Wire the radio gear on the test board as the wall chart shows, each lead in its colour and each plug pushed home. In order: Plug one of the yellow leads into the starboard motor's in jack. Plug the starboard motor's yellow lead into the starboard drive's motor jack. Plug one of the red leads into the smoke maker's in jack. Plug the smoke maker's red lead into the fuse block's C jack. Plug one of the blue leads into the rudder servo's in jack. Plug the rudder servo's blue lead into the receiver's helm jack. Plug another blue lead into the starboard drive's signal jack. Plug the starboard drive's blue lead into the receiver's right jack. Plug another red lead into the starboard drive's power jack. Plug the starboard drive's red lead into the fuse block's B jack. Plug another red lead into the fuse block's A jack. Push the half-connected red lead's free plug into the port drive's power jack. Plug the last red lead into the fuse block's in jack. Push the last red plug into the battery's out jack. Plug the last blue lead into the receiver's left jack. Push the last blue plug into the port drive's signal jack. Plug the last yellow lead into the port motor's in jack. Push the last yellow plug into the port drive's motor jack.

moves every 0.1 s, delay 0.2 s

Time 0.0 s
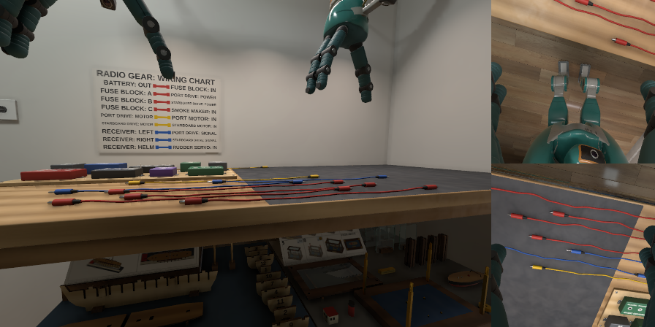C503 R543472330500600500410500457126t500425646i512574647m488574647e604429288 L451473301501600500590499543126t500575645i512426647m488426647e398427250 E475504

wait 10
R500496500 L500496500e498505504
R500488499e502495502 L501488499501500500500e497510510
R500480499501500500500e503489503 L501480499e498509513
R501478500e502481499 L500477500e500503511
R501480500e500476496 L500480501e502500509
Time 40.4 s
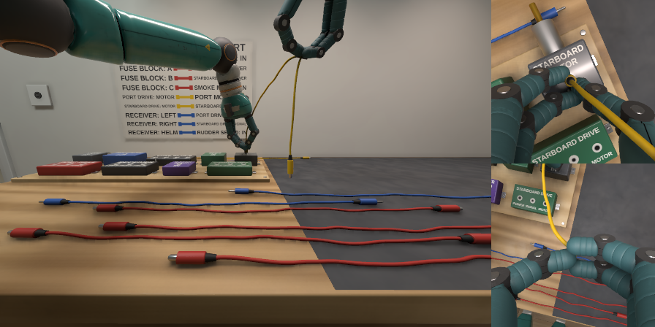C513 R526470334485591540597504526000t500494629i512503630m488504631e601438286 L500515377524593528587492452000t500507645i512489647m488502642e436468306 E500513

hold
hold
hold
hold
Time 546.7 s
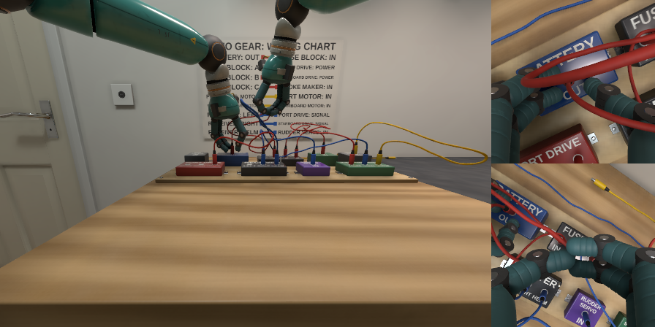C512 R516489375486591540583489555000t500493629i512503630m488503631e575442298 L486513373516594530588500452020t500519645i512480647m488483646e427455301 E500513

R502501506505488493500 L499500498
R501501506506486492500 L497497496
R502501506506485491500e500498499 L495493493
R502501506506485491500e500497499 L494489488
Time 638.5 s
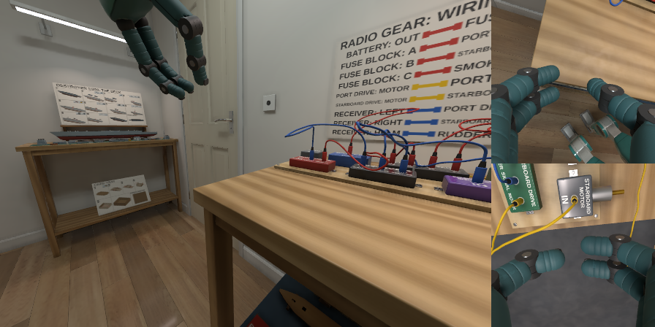C513 R645481301500600500574500567013t500484630i512515631m488515631e634443230 L476481318546582534579479443026t500522645i512479646m488479647e380436271 E500513

R509501506504506499500
R518503511508513499500
R521504513510515499500
R520503514511515499500
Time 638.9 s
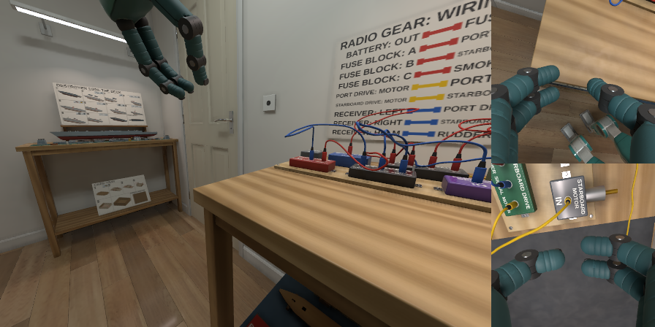C513 R648482303501600504579497562013t500484630i512515631m488515631e634443230 L476481318546582534579479443026t500522645i512479646m488479647e380436271 E500513

R520503514510515499500
R520503514510515498500
R520503514510514498500
R520503513511515499500
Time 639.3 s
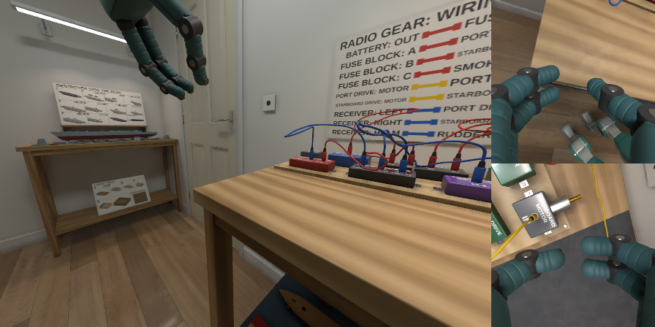C513 R656483308504598517589489544013t500484630i512515631m488515631e634444229 L476481318546582534579479443026t500522645i512479646m488479647e380436271 E500513

R520503513511515499500
R519504513510515498500
R516508512510514498500
R513512510510514498500
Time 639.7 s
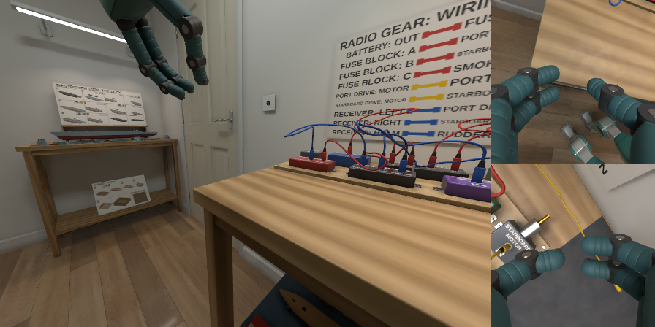C513 R666484315512594532597482517013t500484630i512515631m488515631e634444229 L476481318546582534579479443026t500522645i512479646m488479647e380436271 E500513

R510517507510515499500
R507522505510515499500
R505524504511515498500
R504525503511515498500
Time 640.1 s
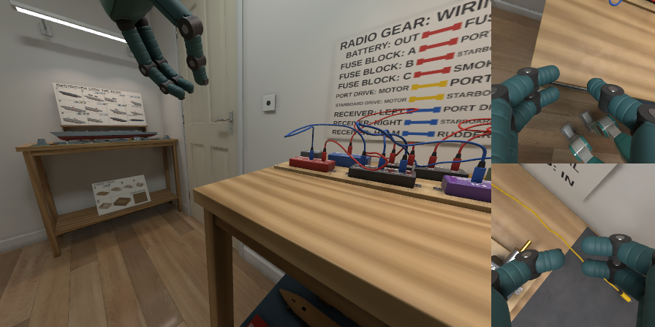C513 R672490320522588541597479492013t500484630i512515631m488515631e634444227 L476481318546582534579479443026t500522645i512479646m488479647e380436271 E500513

R504525503510515499500e501504494
R504525503510515499500e501503498
R504525504510514499500
R504526503510514499500
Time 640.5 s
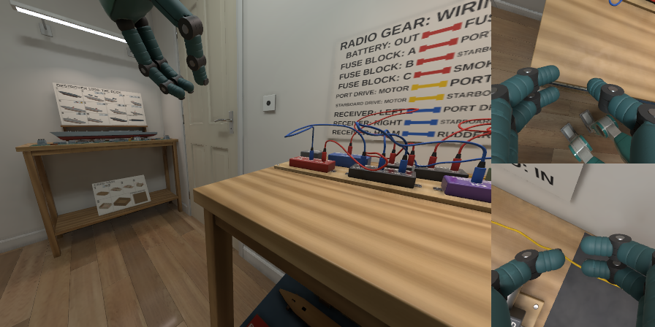C513 R674501321535581548592480466013t500484630i512515631m488515631e634444223 L476481318546582534579479443026t500522645i512479646m488479647e380436271 E500513

R504525504511515499500
R504522503510514499500
R502514502506509500500
hold
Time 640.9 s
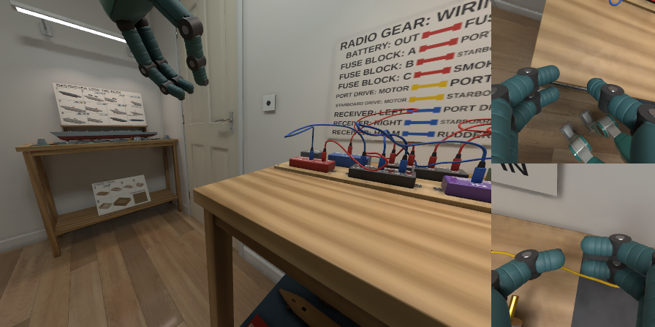C512 R680514321547573550582486444013t500484630i512515631m488515631e638447223 L479483316546582533579479442026t500522645i512479646m488479647e383438269 E500513

hold
hold
R500500500
R500502501
R503513503
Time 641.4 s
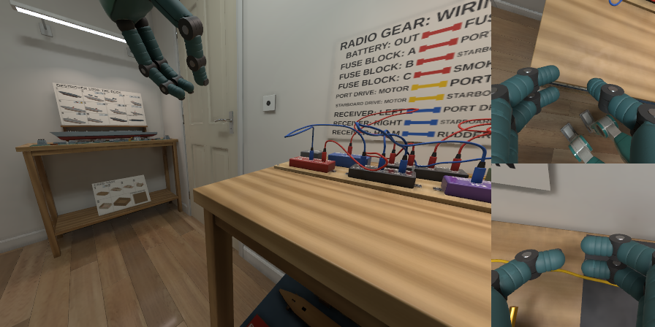C512 R681516321550571550579488440013t500484630i512515631m488515631e638447225 L479483316546582533579479442026t500522645i512479646m488479647e383438270 E500513

R506524505
R505525504
R502520502
R501514501
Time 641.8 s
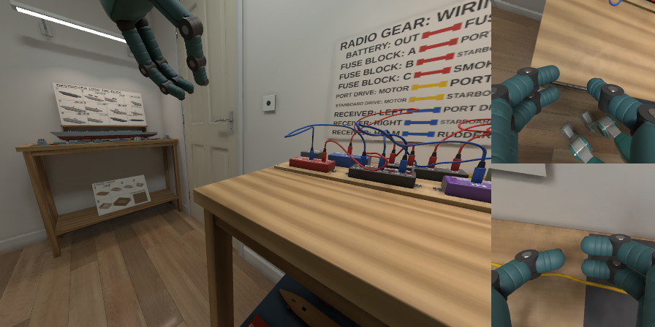C512 R682523323550571550579488440013t500484630i512515631m488515631e638448228 L479483316546582533579479442026t500522645i512479646m488479647e383438270 E500513

R500509500
R500505500
R500505500500500500500
hold
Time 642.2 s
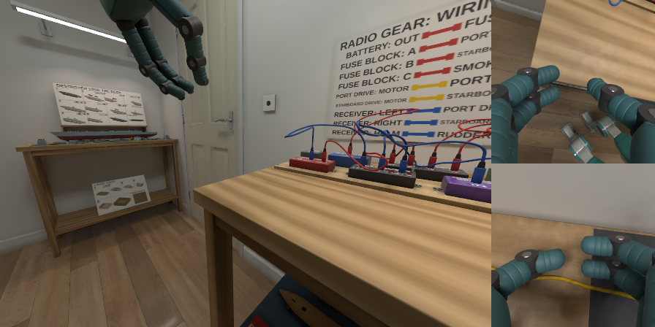C512 R683528323550570550579488439013t500484630i512515631m488514630e638449232 L479483316546582534579479442026t500522645i512479646m488479647e383438270 E500513

R499504499
hold
Rm500500502
R499503499
R499502499m500500503
R495502495
R491502490
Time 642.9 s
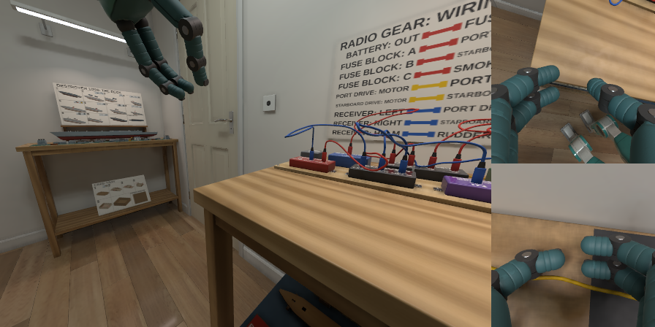C512 R683528323550570550579487440013t500484630i512515631m488515630e638449232 L479484316546582533579479442026t500522645i512479646m488479647e383438270 E500513

R489503487m500500501
R488503488
R488503488
R486503486t500499500m500500499
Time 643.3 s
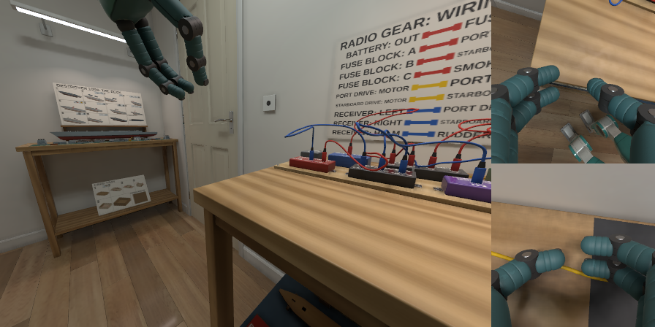C512 R680527320550570551579487439013t500484630i512515631m488515632e638448228 L479483316546582533579479442026t500522645i512479646m488479647e383438270 E500513

R487500484
R489498484
R490496487498494498500t500498500m500500499
R493491496497492498500e499499487
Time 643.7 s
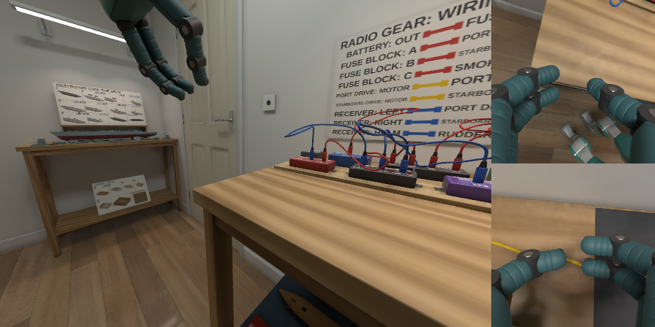C512 R677526317550571549577490436012t500486629i512515631m488515631e638447225 L479484316546582533579479442026t500522645i512479646m488479647e383438269 E500513

R496489499493489499500t500497501
R498489498491486499500
R501491498490485500500
R501492499490485501500t500501500
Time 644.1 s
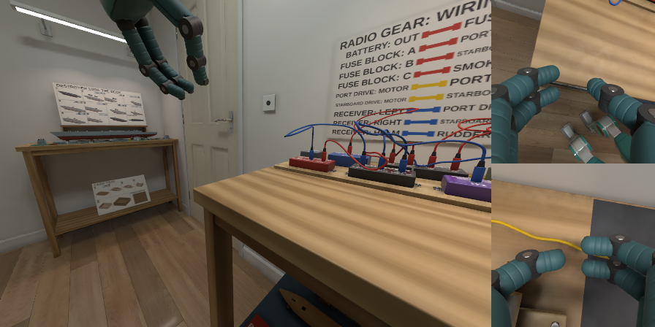C513 R670520317545574550583487445013t500484629i512515631m488515631e634444222 L476481318546582534579479443026t500522645i512479646m488479647e380436271 E500513

R500494500489485502500
R500494500489485502500
R500493501489485502500
R500493500489485502500
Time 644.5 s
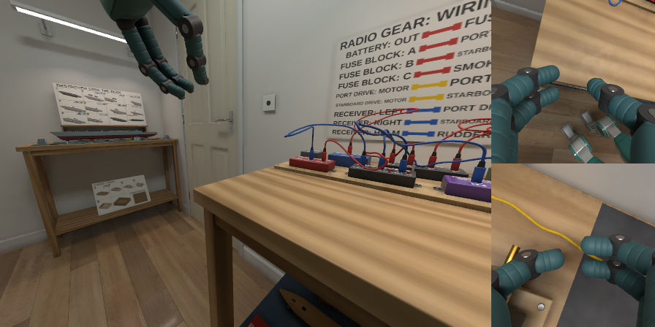C513 R670517316533582546593481467013t500484630i512515631m488515631e633443222 L476481318546582534579479443026t500522645i512479646m488479647e380436271 E500513

R500494500490485501500
R500495500490485501500
R500497501489485502500
R500498503489485502500
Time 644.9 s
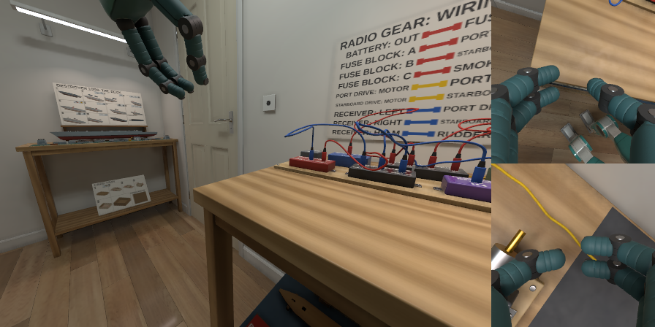C513 R670514316521590539598480492013t500485630i512515631m488515631e634444225 L476481318546582534579479443026t500522645i512479646m488479647e380436271 E500513

R500500505489485502500
R499501506489485501500
R499502506489485501500
R499503506489486502500
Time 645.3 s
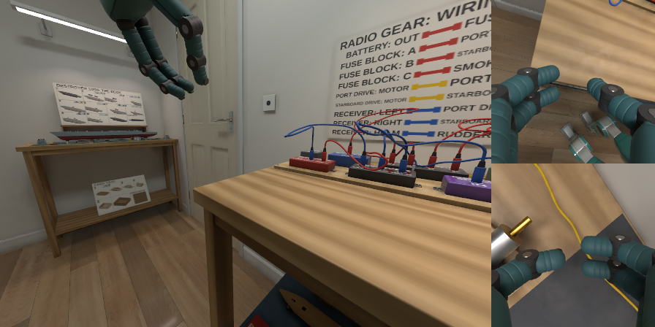C513 R669513316512595529598483514013t500485630i512515631m488515631e634446233 L476481318546582534579479443026t500522645i512479646m488479647e380436271 E500513

R499503506489486502500
R499502506490485501500
R499502506490485501500
R499503506490487501500
